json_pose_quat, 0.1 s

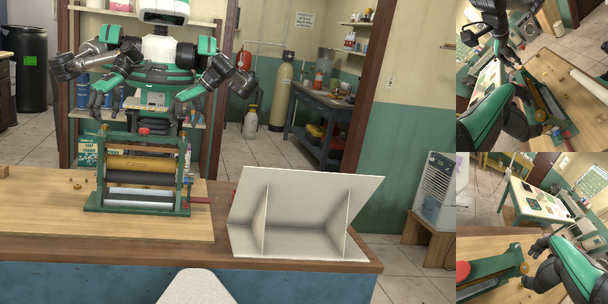R 547 -126 307, 1 0 -100, 73 -69 1, 43, tips 15 18 124, 24 76 125, 6 76 125, -10 40 66, -21 39 60. L 544 123 307, 1 0 -100, 3 100 0, 44, tips 15 -18 124, 24 -76 125, 6 -76 125, -10 -40 66, -22 -39 60. Base. Camera 1789 88 630, -94 14 -31, 11 99 12
{"right": {"position": [0.547, -0.126, 0.307], "rotation": [0.003, 0.919, 0.395, 0.003], "gripper": 0.043, "thumb": [0.015, 0.018, 0.124], "index": [0.024, 0.076, 0.125], "middle": [0.006, 0.076, 0.125], "ring": [-0.010, 0.040, 0.066], "little": [-0.021, 0.039, 0.060]}, "left": {"position": [0.544, 0.123, 0.307], "rotation": [0.003, 0.015, 1.000, 0.000], "gripper": 0.044, "thumb": [0.015, -0.018, 0.124], "index": [0.024, -0.076, 0.125], "middle": [0.006, -0.076, 0.125], "ring": [-0.010, -0.040, 0.066], "little": [-0.022, -0.039, 0.060]}, "base": [0.000, 0.000, 0.000]}

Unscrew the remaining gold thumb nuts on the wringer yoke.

{"right": {"position": [0.547, -0.126, 0.302], "gripper": 0.042, "thumb": [0.015, 0.019, 0.124], "middle": [0.006, 0.075, 0.125]}, "left": {"position": [0.544, 0.123, 0.302], "gripper": 0.043, "thumb": [0.015, -0.017, 0.124], "middle": [0.006, -0.075, 0.125], "ring": [-0.010, -0.041, 0.066], "little": [-0.021, -0.039, 0.060]}}
